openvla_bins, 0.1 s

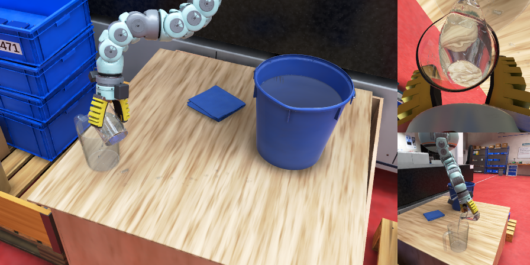R -235 -32 1079, -7 95 31, 63 -20 75, 60. Camera 1444, 2 -76 -65

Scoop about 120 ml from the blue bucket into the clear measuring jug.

127 128 129 120 135 126 148
